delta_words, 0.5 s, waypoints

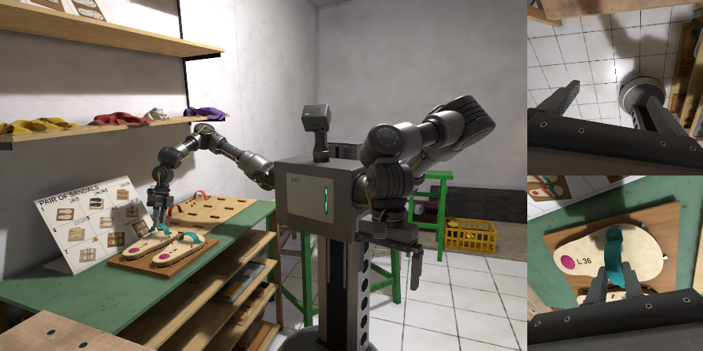R -460 474 1286, -12 95 -28, 41 30 86, 25. L 247 377 648, 0 100 0, -72 0 69, 110. Base. Camera 568, -1 22 98, 100 5 0

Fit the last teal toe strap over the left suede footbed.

R down 13 tipleft 1 close 24 L right 0 B500500500
